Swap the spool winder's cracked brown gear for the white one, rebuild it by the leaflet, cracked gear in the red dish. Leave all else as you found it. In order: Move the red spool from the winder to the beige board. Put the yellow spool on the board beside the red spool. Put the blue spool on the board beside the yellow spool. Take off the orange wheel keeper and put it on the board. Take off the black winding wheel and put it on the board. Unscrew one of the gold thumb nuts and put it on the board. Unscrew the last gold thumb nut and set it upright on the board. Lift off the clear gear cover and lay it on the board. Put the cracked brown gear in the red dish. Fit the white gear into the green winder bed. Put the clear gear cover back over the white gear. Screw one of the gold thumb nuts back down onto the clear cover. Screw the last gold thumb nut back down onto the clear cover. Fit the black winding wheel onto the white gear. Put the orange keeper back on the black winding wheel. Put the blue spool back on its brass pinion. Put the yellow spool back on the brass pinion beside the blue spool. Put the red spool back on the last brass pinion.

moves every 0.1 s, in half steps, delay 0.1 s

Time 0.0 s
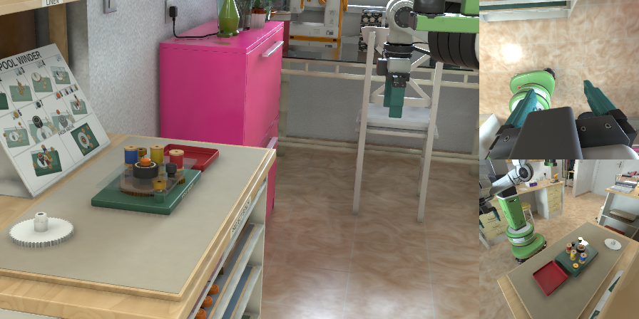C519 R594601644500600500508500600094e664575606

hold
R500496500
R500484500e500486500
R500470500e500470500
R500458500e500458500
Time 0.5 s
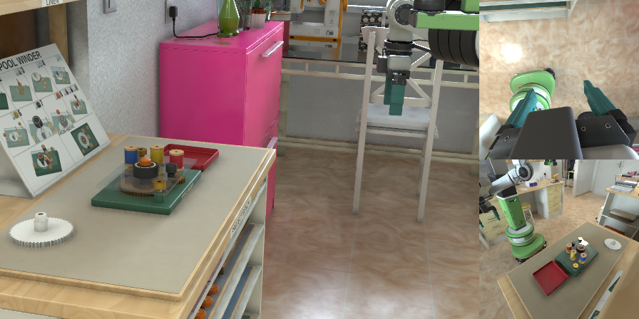C519 R594596644500600500508500600094e664572606

R500450500e501452502
R500446500e500450504
R500456500e501458502
R500460500e500462500
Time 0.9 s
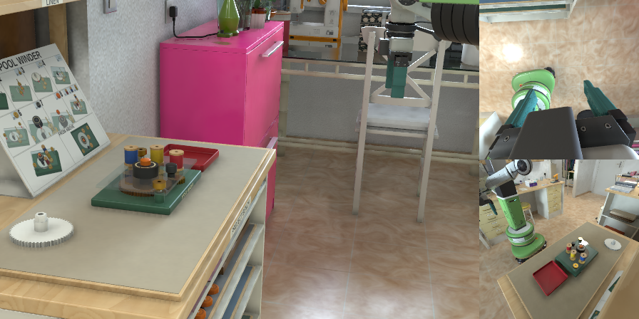C519 R594587644500600500508500600094e664562607

R500460500e500460500
R500460500e500460500
R500462500e500462500
R500462500e499464498
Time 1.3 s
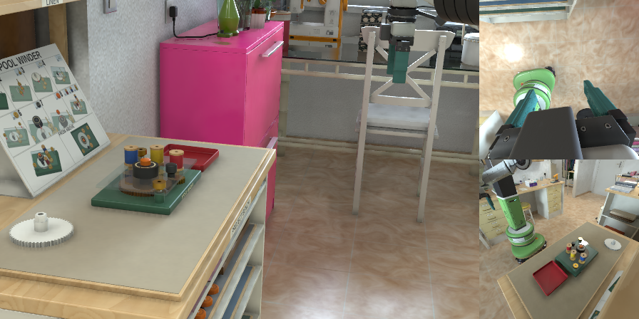C519 R594578644500600500508500600094e664554607

R500460500e501460497
R500458500e502456499
R502462499e501460497
R502474499e500470496
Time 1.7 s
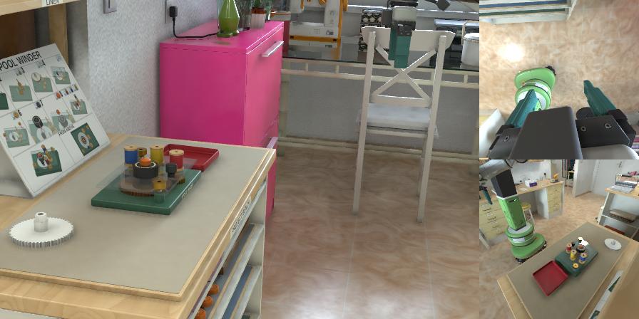C519 R594570644500600500508500600094e664545607

R500488500
hold
hold
hold
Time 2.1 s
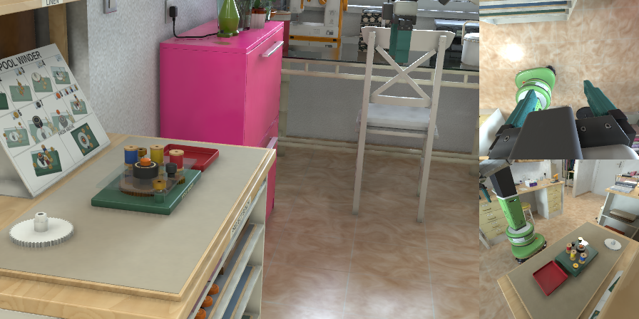C519 R594568644500600500508500600094e664543606

hold
hold
B504500499
B511499496
R497500499 B518498493
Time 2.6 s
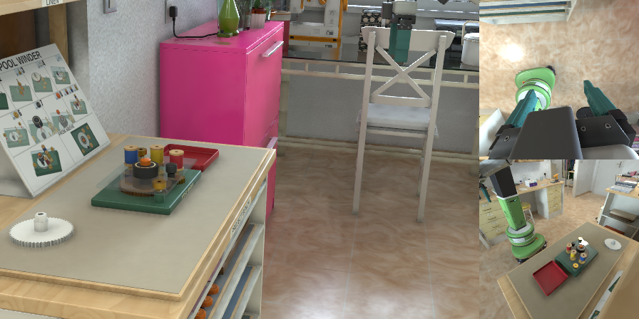C519 R592568645500600500509500600094e662543607

B525497490
B531496487
B535496486
B539496485
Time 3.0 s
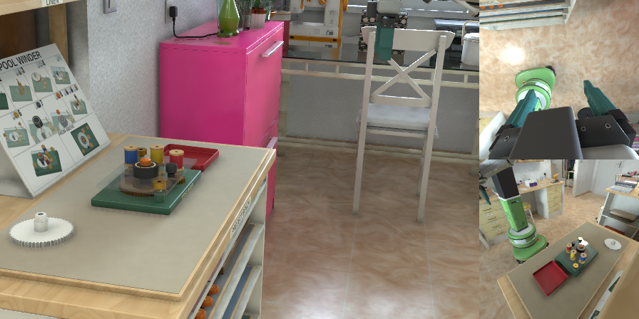C519 R583568651500600500512500599094e651543610

B542495483
B542495483
B540495484
B538496485
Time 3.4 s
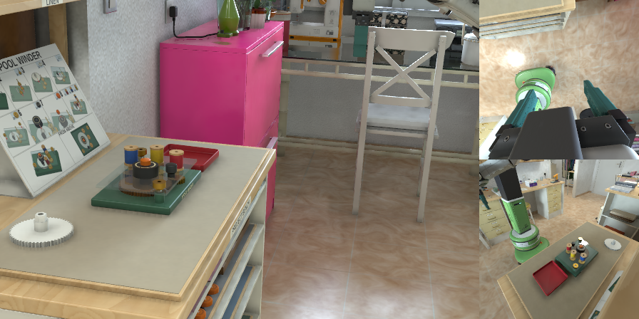C519 R569568661500600500518500598094e637543615

B534496487
B528497489
B521498492
B513498495
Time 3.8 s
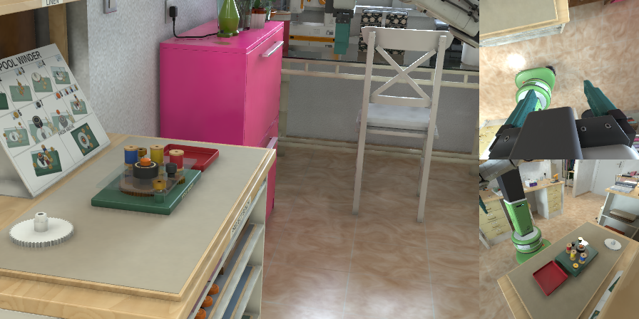C519 R562568666500600500521500598094e627543619

hold
hold
hold
hold
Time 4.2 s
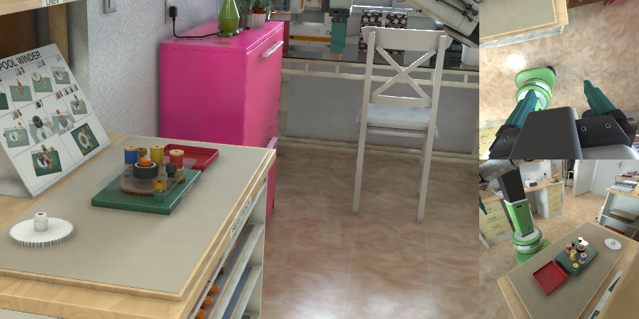C519 R562568667500600500521500598094e626543620

hold
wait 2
R500502500
R499504503501500502500
R499508506503498505500e496522491
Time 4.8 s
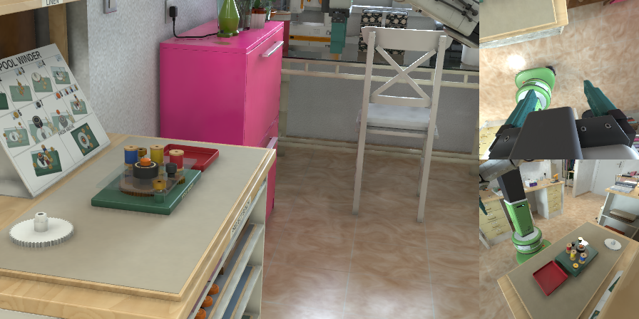C519 R562568667499600500521500598094e626543620

R499512506503498508500e491534487
R497516507504498509500e489538483
R499520510505498508500e487544480
R499524510507496510500e482552476
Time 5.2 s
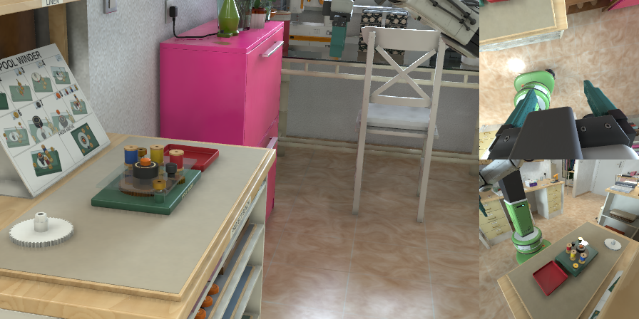C519 R561571668494600503519499598094e624552616

R499526510508496512500e479558471
R499528513510498512500e474562467
R499530513510498512500e467566464
R499534510510498512500e461568461
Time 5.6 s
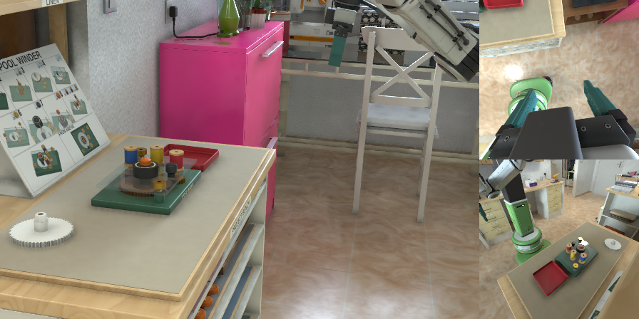C519 R561578671484598510517493598094e618565609

R499536510510500512500e454570458
R501536509512500511500e448568457
R500538507511500510500e441566457
R499538503511502510500e433564455
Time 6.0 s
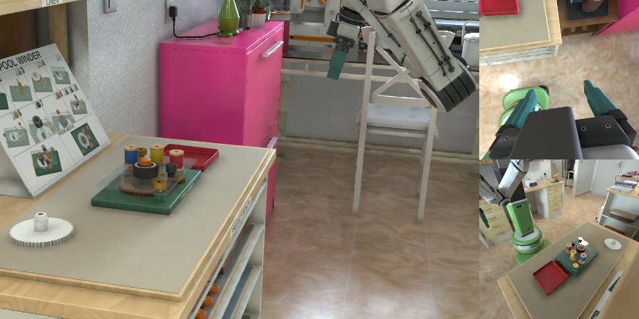C519 R561586673475595517518487598094e607580600

R498540501512502507500e427562454
R499540498512502507500e424558456
R498540497510502505500e421552459
R498540494508504505500e415544460
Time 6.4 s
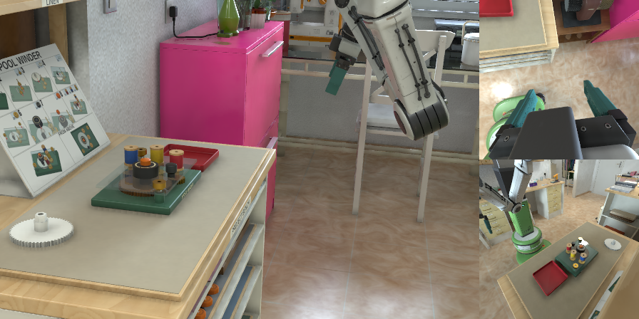C519 R561595673470592525520480596094e591592590

R495540492507504503500e411536462
R492538488506504501500e411530465
R491536487506504501500e413526468
R492534484503504501500e416520473
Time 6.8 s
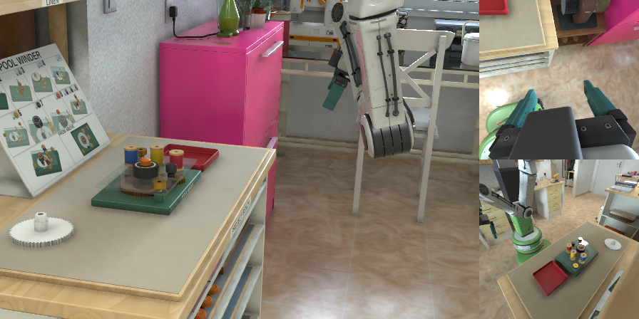C519 R560603671469590531524476594094e572599583

R489530483502504499500e418512477
R489528483
R486524483500502500500
R485522484
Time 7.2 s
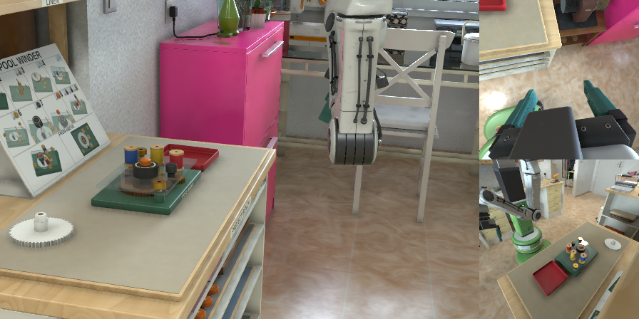C519 R558609667469590532525475593094e554601578

R486520485
R489516486
R490512488
R491510489
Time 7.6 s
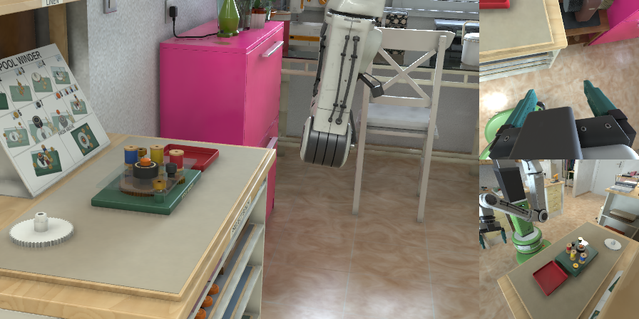C519 R555613664469590532526475593094e543600576

R493508493497502499500e473496499
R495504496
hold
R499500498
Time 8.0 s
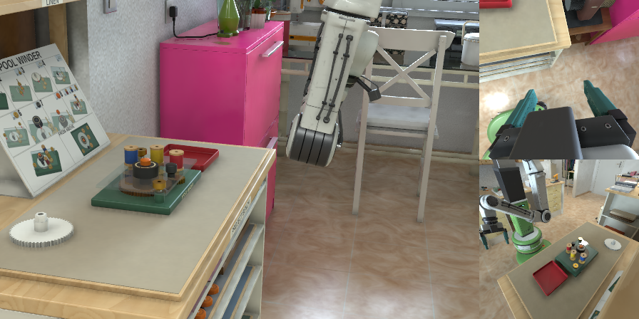C519 R554614663470590531526476593094e539599576

hold
hold
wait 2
R499500498
R495502496
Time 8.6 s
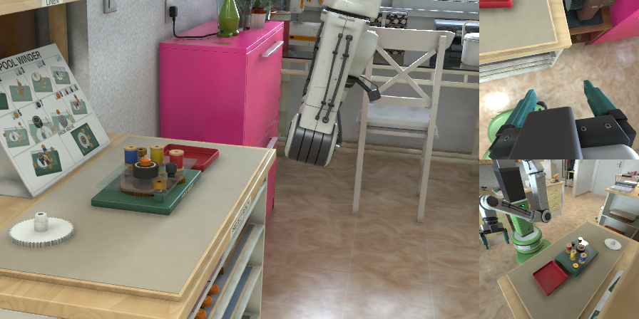C519 R553614663470590531526476593094e539599576

R493506493e475496497
R492508491e466494498
R488508489497500499500e461490499
R486510485e456486498
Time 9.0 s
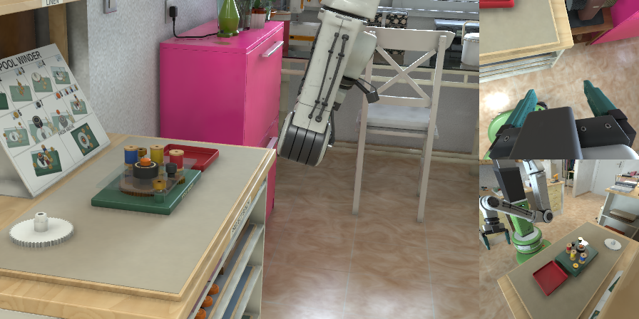C519 R552616661470590531526476594094e532598575

R482512483497500499500e447484496
R478512481496498500500e441480498
R473512477496498500500e437476498
R471512474496498500500e432470499
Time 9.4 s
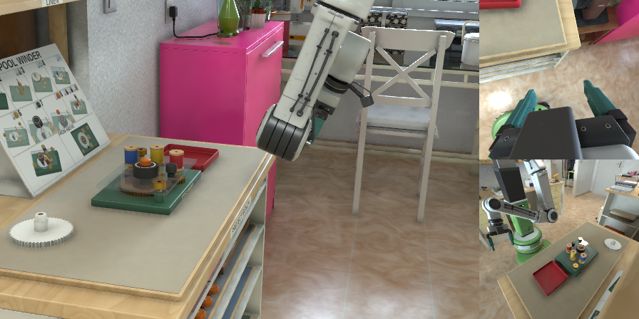C519 R547619657469591528526479594094e520594575

R467512471493498500500e427466502
R462508470491496501500e424458504
R455506467491494501500e423452507
R451502465489492502500e423444507
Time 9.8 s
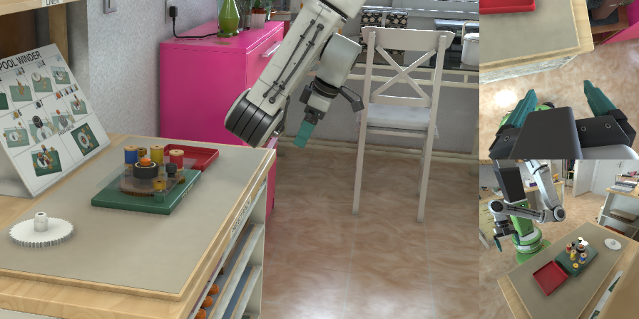C519 R540620651468592524524484596094e503585575

R448498464489490502500e424438511
R446492464491490504500e425432513
R443488463489488505500e427428516
R441482464488486508500e432422520
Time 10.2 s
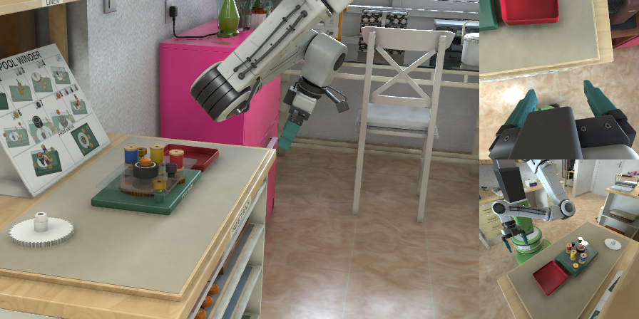C519 R528620643464592515517491598094e487570578

R438476466488484508500e438416521
R438470466489482509500e443412523
R439464468490480511500e449410524
R440460470490480511500e456408524
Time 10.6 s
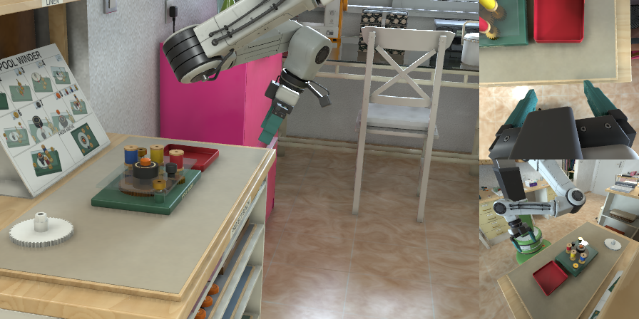C519 R513613635456590501503500600094e475552582

R443456470490480511500e463408524
R447452473492478513500e469408525
R451448477494478513500e477408527
R454446480495478515500e482412524
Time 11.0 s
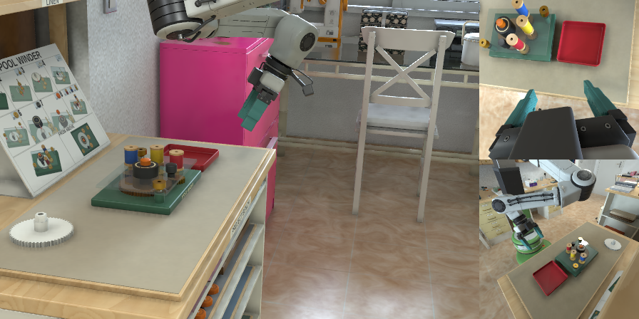C519 R503605630450586490489505599094e468532587

R459448481497478514500e488416522
R464450485497480514500e491424520
R468450487499482513500e498428518
R474452489499482513500e499434517
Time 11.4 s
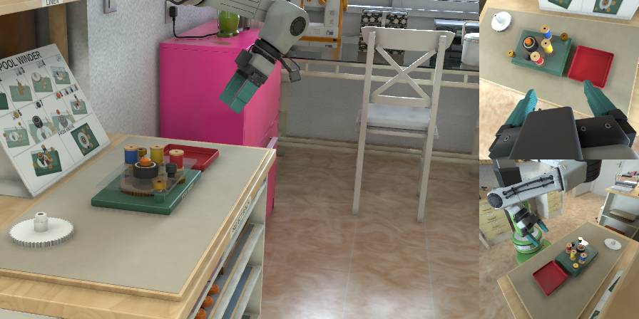C519 R494594626444580480473505596094e466515591

R478456488499484513500e501444516
R482460490499486510500e504448514
R486466493501488509500e503454508
R490472495500490507500e504468507
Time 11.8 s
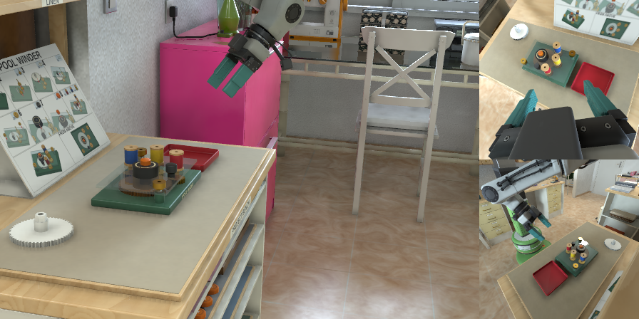C519 R490584624440575474462502592094e466503594

R493480497500492504500e503476505
R496484498500494504500e504484507
R498492497e503492505
R499498498
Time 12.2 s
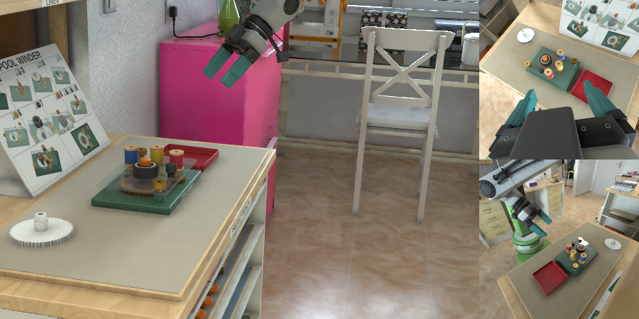C519 R489581623439573471457500590094e467500595

hold
hold
R493510493503506493460
R486520485507514486460
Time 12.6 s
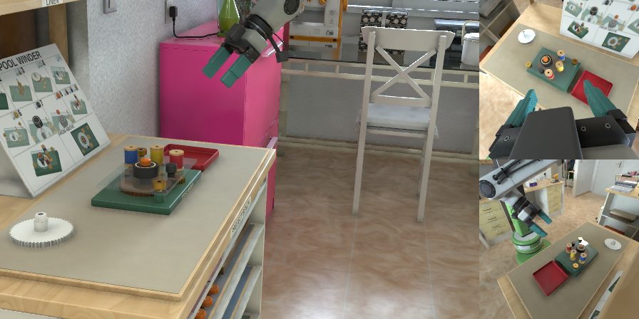C519 R488581623439574471458500591094e466499593

R480530480509518480460
R476534478509520477500
R475534476508522476500e493486404
R476534475507524474460e498484401
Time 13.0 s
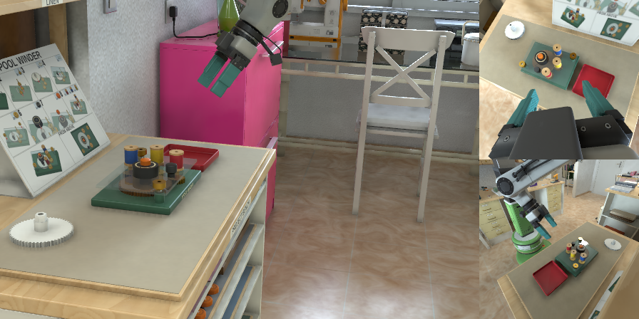C519 R483587618447583483470500595080e464497574

R479534475507524474464e503488402
R478534474505522475500
R476534475505522475500
R478534474503522475500
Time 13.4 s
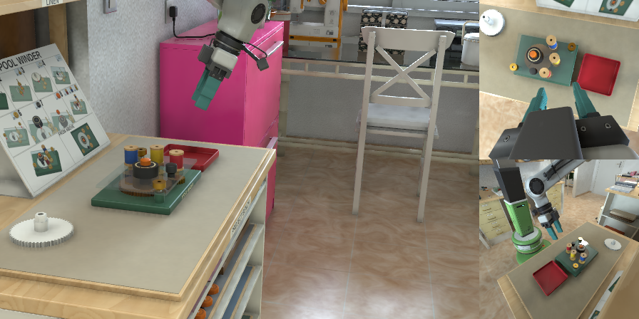C519 R479595613462592495487500599044e465496554

R479534471503522475500
R480536473501522473500e515500442
R479538471500522474500e513504454
R479538471498522475500e510512465
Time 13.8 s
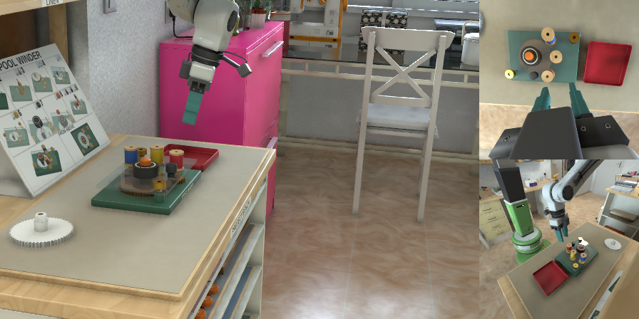C519 R474603607480598500504500600039e468496542

R479540471498522475500e508518468
R481538474499520477500
R486530483499514484500
R495520492499508491500
